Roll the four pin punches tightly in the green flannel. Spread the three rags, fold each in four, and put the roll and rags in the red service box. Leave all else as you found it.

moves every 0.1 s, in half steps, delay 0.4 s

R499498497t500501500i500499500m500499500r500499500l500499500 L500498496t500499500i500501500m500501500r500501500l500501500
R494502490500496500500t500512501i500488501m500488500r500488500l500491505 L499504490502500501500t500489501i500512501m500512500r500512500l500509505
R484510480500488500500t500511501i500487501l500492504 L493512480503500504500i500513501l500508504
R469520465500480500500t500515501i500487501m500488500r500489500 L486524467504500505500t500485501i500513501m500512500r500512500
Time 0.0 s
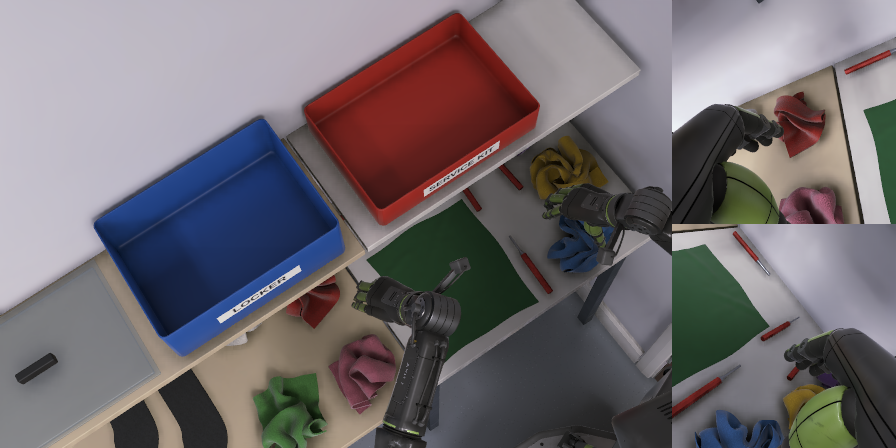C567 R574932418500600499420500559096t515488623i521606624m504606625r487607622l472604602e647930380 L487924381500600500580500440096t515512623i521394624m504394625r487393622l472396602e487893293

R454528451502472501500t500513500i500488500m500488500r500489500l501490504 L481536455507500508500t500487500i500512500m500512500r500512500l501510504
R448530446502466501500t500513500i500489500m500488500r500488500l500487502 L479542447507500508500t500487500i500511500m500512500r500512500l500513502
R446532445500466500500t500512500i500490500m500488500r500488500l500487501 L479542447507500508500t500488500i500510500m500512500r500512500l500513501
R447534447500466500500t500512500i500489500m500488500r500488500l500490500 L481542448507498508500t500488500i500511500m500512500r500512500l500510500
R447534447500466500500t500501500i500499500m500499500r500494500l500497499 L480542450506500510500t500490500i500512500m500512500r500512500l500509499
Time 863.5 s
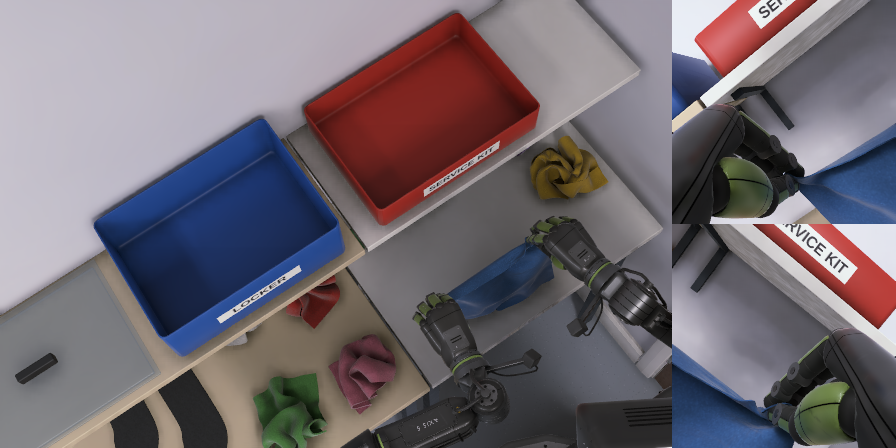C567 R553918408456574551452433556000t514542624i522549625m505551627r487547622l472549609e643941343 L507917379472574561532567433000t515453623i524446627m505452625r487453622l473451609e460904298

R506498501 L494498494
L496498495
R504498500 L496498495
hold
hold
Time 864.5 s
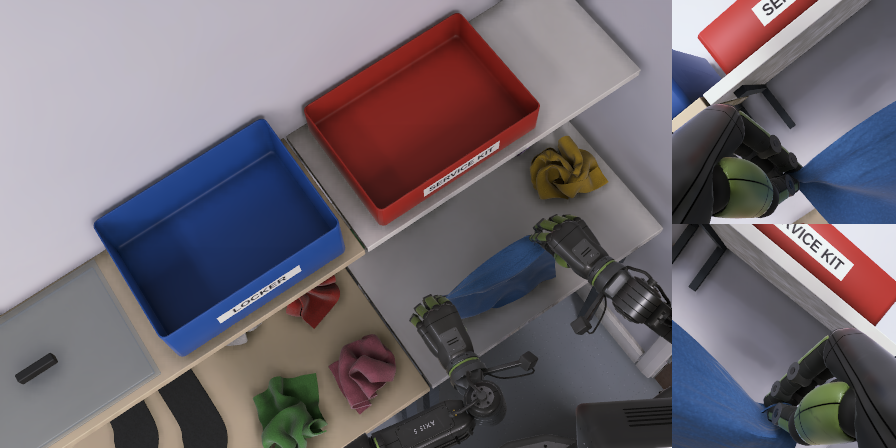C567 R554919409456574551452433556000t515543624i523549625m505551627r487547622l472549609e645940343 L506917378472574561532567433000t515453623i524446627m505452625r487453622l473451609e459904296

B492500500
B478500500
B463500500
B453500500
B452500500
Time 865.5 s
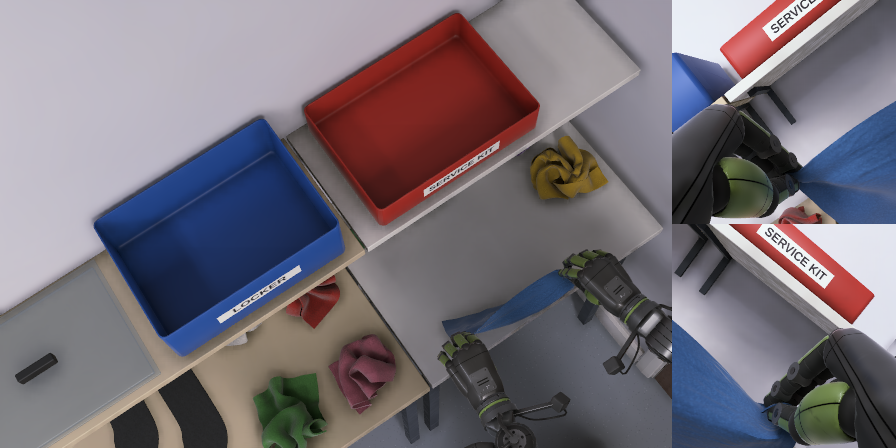C567 R566918391456574551452432556000t515543624i523549625m505551627r487547622l472549609e657940326 L518917360472574561531567433000t515453623i524446627m505452625r487453622l473451609e470904280

hold
hold
hold
hold
hold
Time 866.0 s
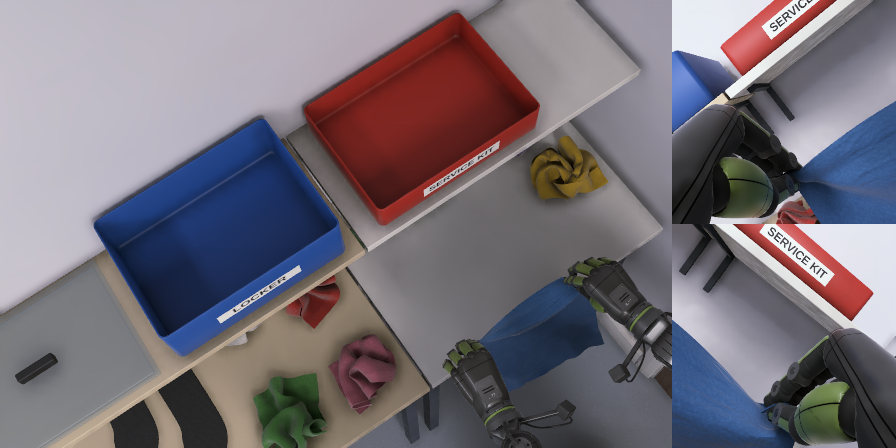C567 R568919388456574551452433556000t515543624i523549625m505551627r487547622l472549609e660940322 L520918357472574561532567433000t515453623i524446627m505452625r487453622l473451609e473904274

R500500504
hold
R502498497500500500500 L501498498500500500500
hold
hold
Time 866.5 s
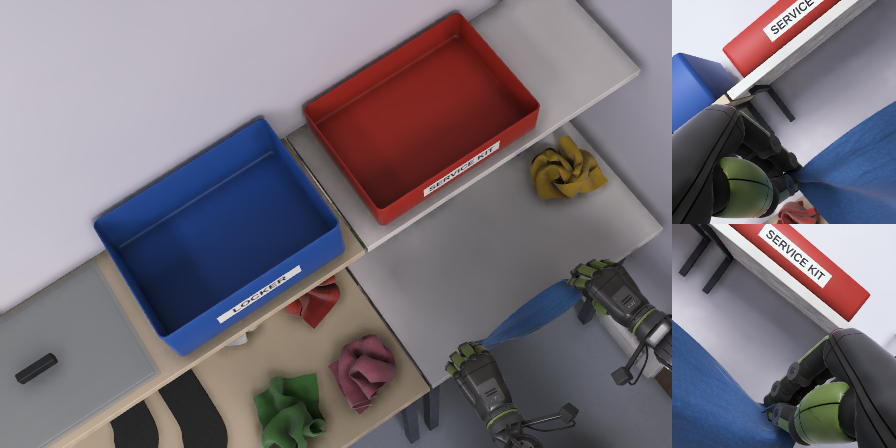C567 R569919387456574551452433556000t515543624i523549625m505551627r487547622l472549609e660940321 L521917356472574561532567433000t515453623i524446627m505452625r487453622l473451609e474904274

R501514498499500497500 L497514496498500499500
R500532500496500495500 L497532496494500499500
R500552500492500493500 L497552498490500497500
R500566500491500491500 L498566499489500496500e504518489
R500572500491500491500 L499574497489500496500e506518490
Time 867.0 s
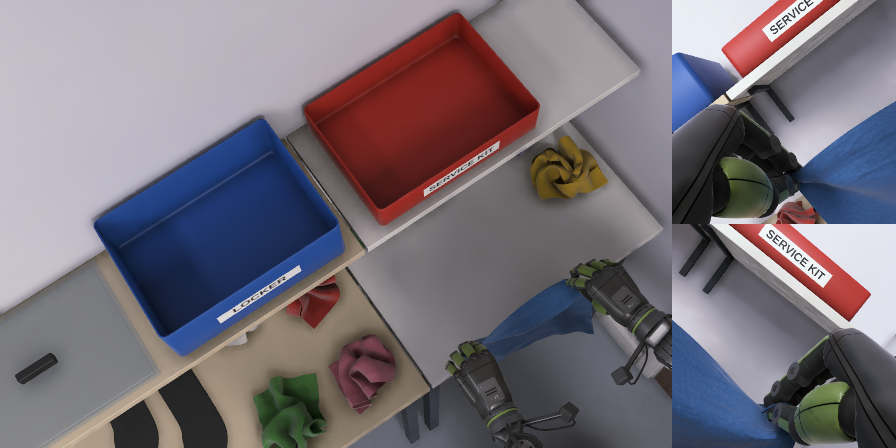C567 R569919387456574551452433556000t515543624i523549625m505551627r487547622l472549609e660940321 L521918356473574561532567433000t515453623i524446627m505452625r487453622l473451609e474904274

R500574500491500492500 L499574497489500496500e507518488
R501574498491500492500 L497574498489500496500e509518489
R503574499491500491500 L497574498489500496500e509518491
R502574501490500490500 L499576497487500495500e510520494
R502574501490500490500 L498574499487500495500e510518494
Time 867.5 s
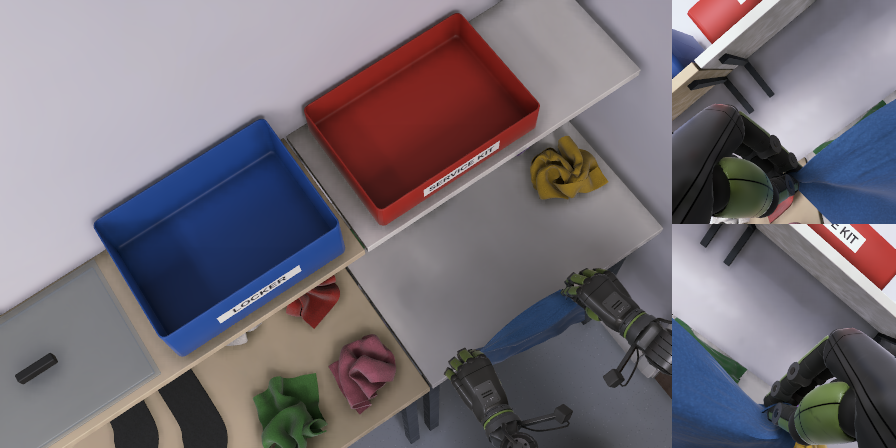C567 R569936387461581545447441561000t515543624i523549625m505551627r487547622l472549609e661940317 L521934356476581554534559427000t515453623i524446627m505452625r487453622l473451609e475909272

R502574501491502491500 L497576498487500495500e512518495
R500574500491502491500 L497572498489500496500e511516497
R500560500492500493500 L497560496491500495500e510514499
R502540501494500494500 L497542496493500496500
R503520499 L499522497
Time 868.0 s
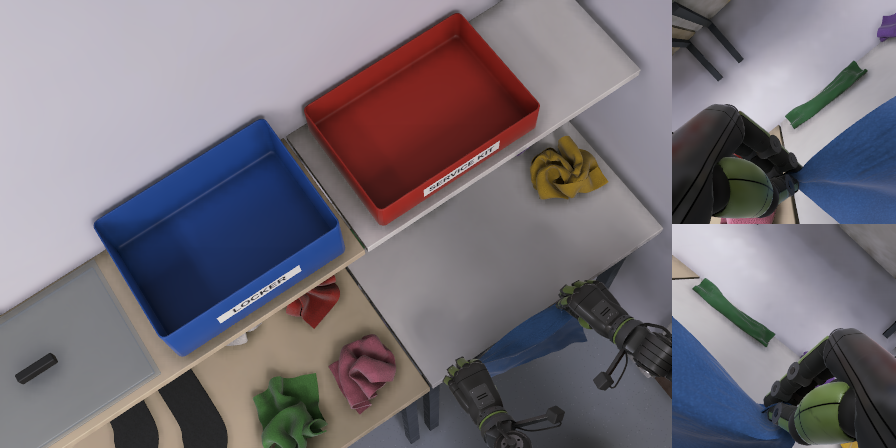C567 R569954387467587537443450565000t515543624i523549625m505551627r487547622l472549609e661941313 L521953356479587545536550421000t515453623i524446627m505451626r487453622l473451609e478914269

hold
hold
hold
L497500498
hold
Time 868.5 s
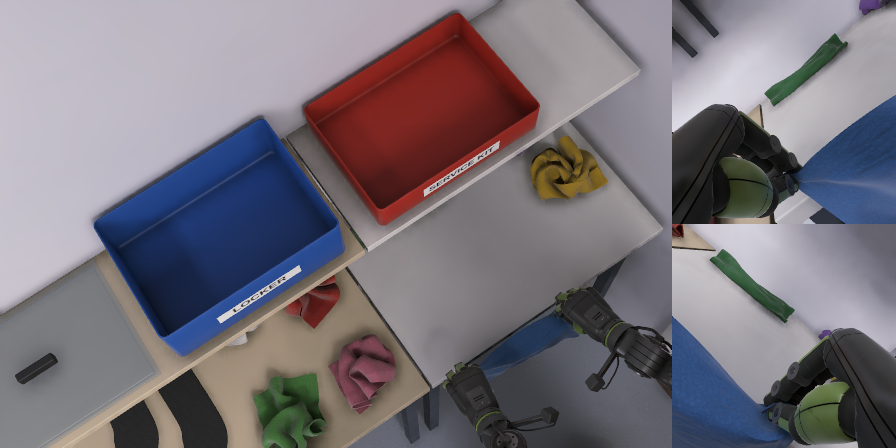C567 R569968387472590532441457569000t515543624i523550625m505551627r487547622l472549609e659942312 L521967356483590539538543418000t515453623i524446627m505451626r487453622l473451609e480917269

hold
hold
hold
hold
hold
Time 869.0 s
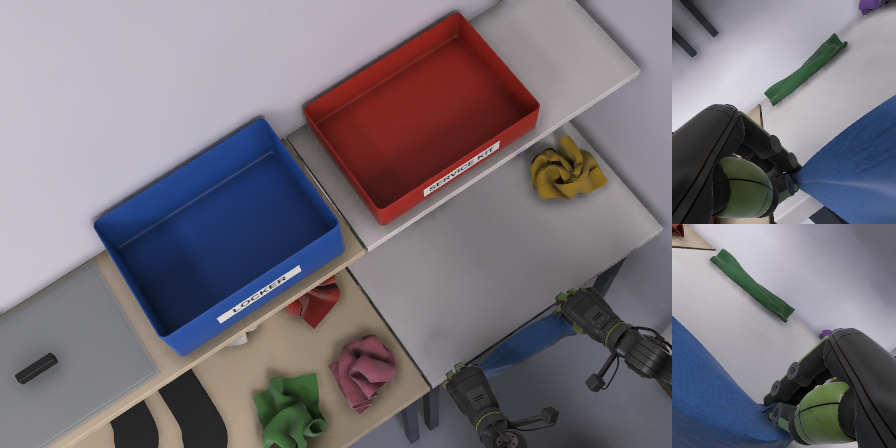C567 R569968387472590532441457569000t515543624i523550625m505551627r487547622l472549609e659942312 L521967356483591539537543418000t515453623i524446627m505451626r487453622l473451609e480917269

hold
hold
hold
hold
hold
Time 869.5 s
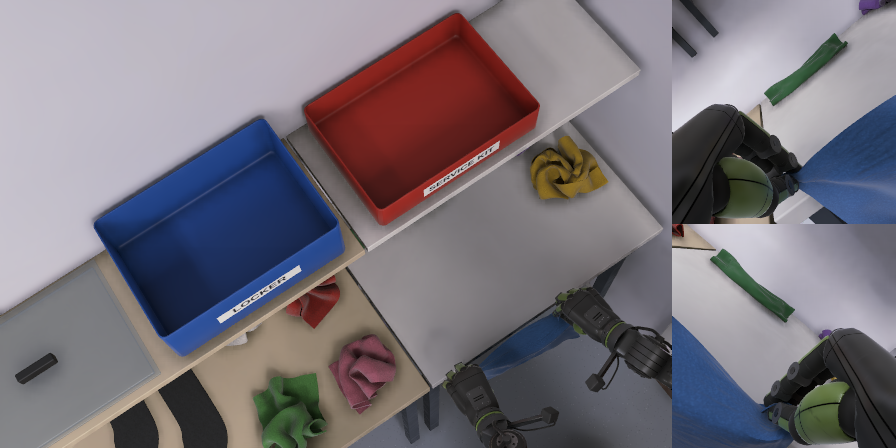C567 R569968387472590532441457569000t515543624i523550625m505551627r487547622l472549609e659942312 L521967356483591539537543418000t515453623i524446627m505451626r487453622l473451609e480917269

hold
hold
hold
R496504507499500497500 L493502505497498501500
R488508516497500496500 L487506515496498500500
